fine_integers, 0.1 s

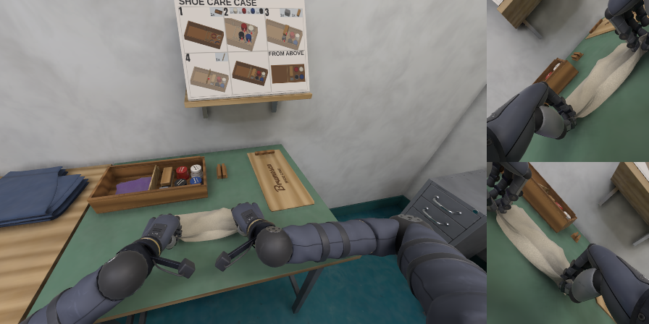R 470 -76 823, 34 -1 -94, 91 24 33, 0, tips 15 33 124, 20 47 125, 4 47 125, -13 47 122, -27 48 109. L 473 115 823, 35 -1 -94, -90 27 -33, 0, tips 16 -36 124, 21 -51 126, 5 -51 126, -12 -47 122, -28 -49 110. Base. Head -11 37. Camera 135 -17 1324, 78 -16 -60, -20 -98 0
47025,-7585,82275,17509,22400,2993,0,1471,3346,12397,1986,4748,12465,369,4741,12520,-1272,4697,12158,-2710,4847,10872,47306,11497,82348,-17179,22719,-3164,0,1565,-3614,12385,2078,-5077,12577,470,-5117,12557,-1249,-4677,12176,-2769,-4863,10950,0,0,0,-2006,6421

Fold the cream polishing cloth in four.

47063,-7593,82277,17509,22404,2990,5,1571,3946,12197,2086,5148,12465,369,5441,12520,-1272,5397,12158,-2910,5647,10972,47340,11501,82331,-17180,22723,-3151,0,1565,-4014,12185,2078,-5477,12577,370,-5517,12457,-1349,-5677,12276,-2969,-5963,11050,4,1,-1,-2002,6419
